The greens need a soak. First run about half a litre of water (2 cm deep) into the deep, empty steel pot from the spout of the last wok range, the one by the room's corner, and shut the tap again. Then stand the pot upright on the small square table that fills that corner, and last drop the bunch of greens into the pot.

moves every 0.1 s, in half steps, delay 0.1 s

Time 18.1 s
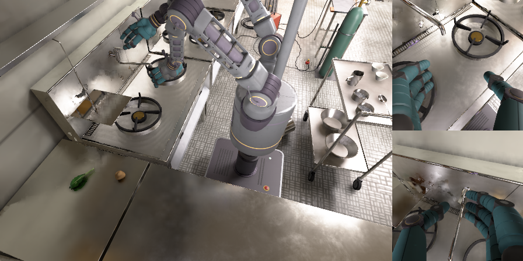C551 R379700604416554493492500600047t500461732i537536735m500536735r463536735e545591604 L440748574468579552585500553157t500594732i537409734m500409735r463409734e491591463

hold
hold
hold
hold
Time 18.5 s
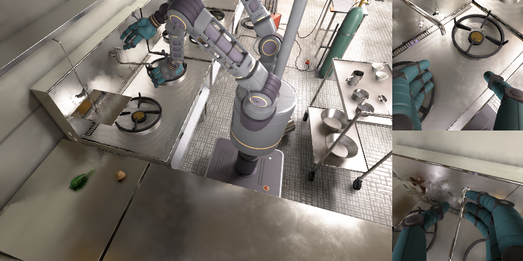C551 R379700604416554493492500600047t500461732i537536735m500536735r463536735e545591604 L440748574468579552585500553157t500594732i537409734m500409735r463409734e491591463

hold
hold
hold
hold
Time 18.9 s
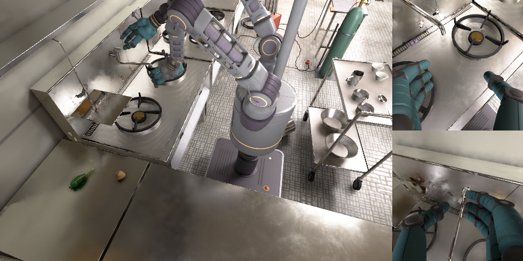C551 R379700604416554493492500600047t500461732i537536735m500536735r463536735e545591604 L440748574468579552585500553157t500594732i537409734m500409735r463409734e491591463

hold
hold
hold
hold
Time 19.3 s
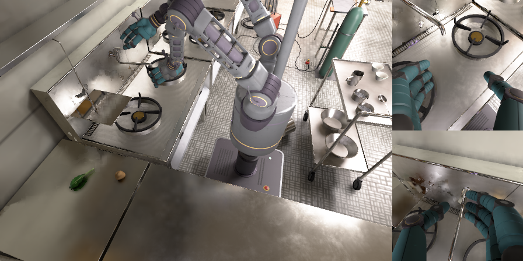C551 R379700604416554493492500600047t500461732i537536735m500536735r463536735e545591604 L440748574468579552585500553157t500594732i537409734m500409735r463409734e491591463

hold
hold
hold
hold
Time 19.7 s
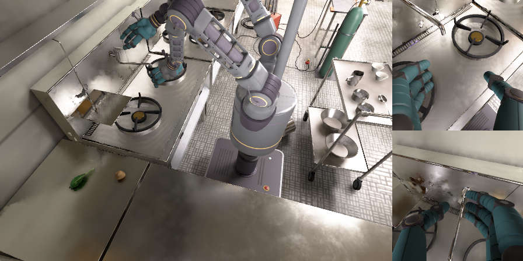C551 R379700604416554493492500600047t500461732i537536735m500536735r463536735e545591604 L440748574468579552585500553157t500594732i537409734m500409735r463409734e491591463

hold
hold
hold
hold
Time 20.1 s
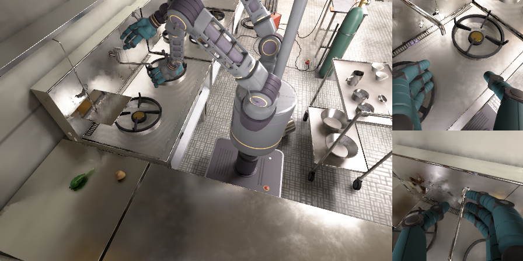C551 R379700604416554493492500600047t500461732i537536735m500536735r463536735e545591604 L440748574468579552585500553157t500594732i537409734m500409735r463409734e491591463

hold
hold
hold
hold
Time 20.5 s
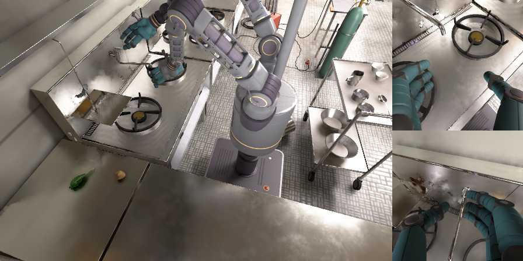C551 R379700604416554493492500600047t500461732i537536735m500536735r463536735e545591604 L440748574468579552585500553157t500594732i537409734m500409735r463409734e491591463

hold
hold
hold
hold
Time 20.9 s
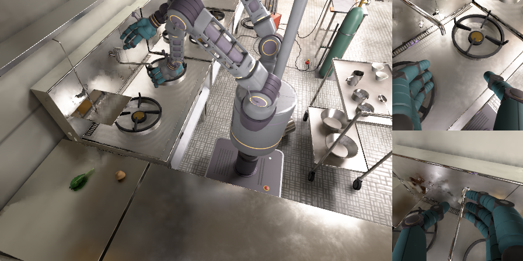C551 R379700604416554493492500600047t500461732i537536735m500536735r463536735e545591604 L440748574468579552585500553157t500594732i537409734m500409735r463409734e491591463

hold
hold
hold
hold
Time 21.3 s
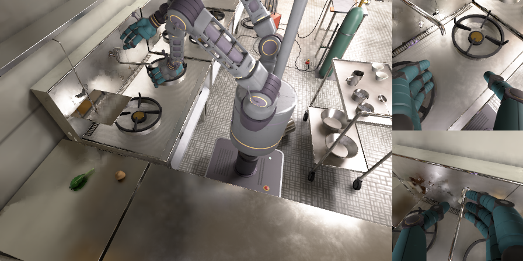C551 R379700604416554493492500600047t500461732i537536735m500536735r463536735e545591604 L440748574468579552585500553157t500594732i537409734m500409735r463409734e491591463

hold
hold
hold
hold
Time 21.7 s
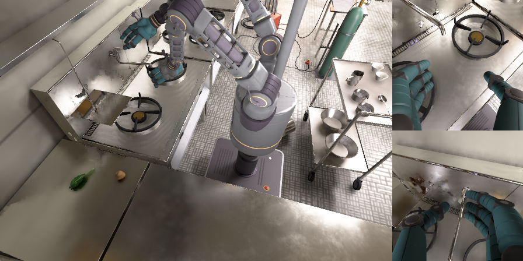C551 R379700604416554493492500600047t500461732i537536735m500536735r463536735e545591604 L440748574468579552585500553157t500594732i537409734m500409735r463409734e491591463

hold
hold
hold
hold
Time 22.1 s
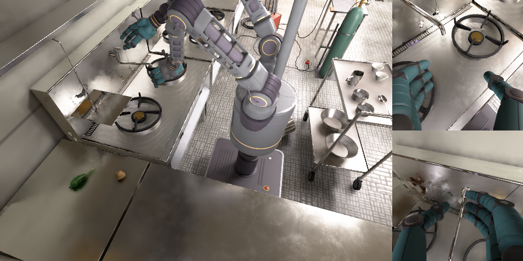C551 R379700604416554493492500600047t500461732i537536735m500536735r463536735e545591604 L440748574468579552585500553157t500594732i537409734m500409735r463409734e491591463

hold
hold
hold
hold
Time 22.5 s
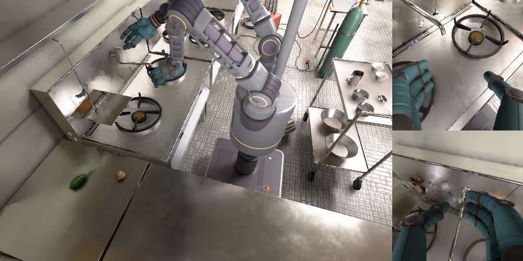C551 R379700604416554493492500600047t500461732i537536735m500536735r463536735e545591604 L440748574468579552585500553157t500594732i537409734m500409735r463409734e491591463

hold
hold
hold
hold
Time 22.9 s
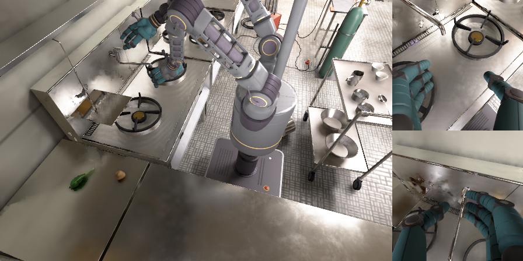C551 R379700604416554493492500600047t500461732i537536735m500536735r463536735e545591604 L440748574468579552585500553157t500594732i537409734m500409735r463409734e491591463

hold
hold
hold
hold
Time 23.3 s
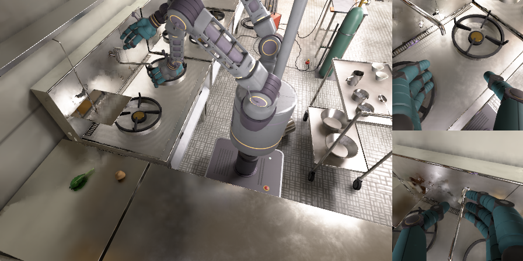C551 R379700604416554493492500600047t500461732i537536735m500536735r463536735e545591604 L440748574468579552585500553157t500594732i537409734m500409735r463409734e491591463

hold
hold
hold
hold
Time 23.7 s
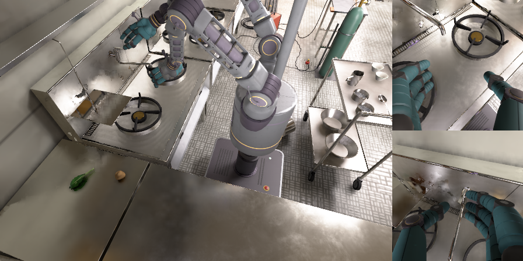C551 R379700604416554493492500600047t500461732i537536735m500536735r463536735e545591604 L440748574468579552585500553157t500594732i537409734m500409735r463409734e491591463

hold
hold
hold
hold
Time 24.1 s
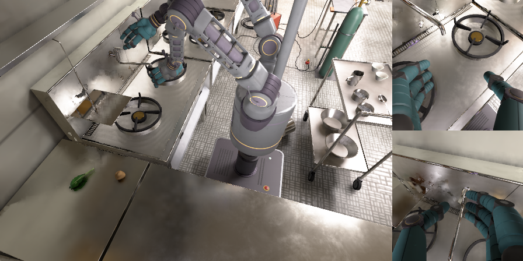C551 R379700604416554493492500600047t500461732i537536735m500536735r463536735e545591604 L440748574468579552585500553157t500594732i537409734m500409735r463409734e491591463

hold
hold
hold
hold
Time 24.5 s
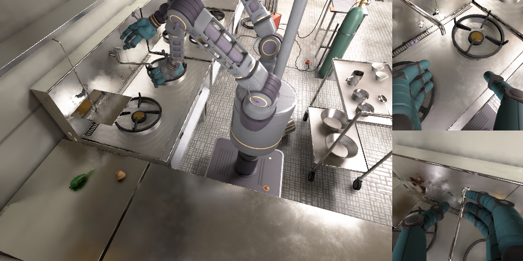C551 R379700604416554493492500600047t500461732i537536735m500536735r463536735e545591604 L440748574468579552585500553157t500594732i537409734m500409735r463409734e491591463

hold
hold
hold
hold
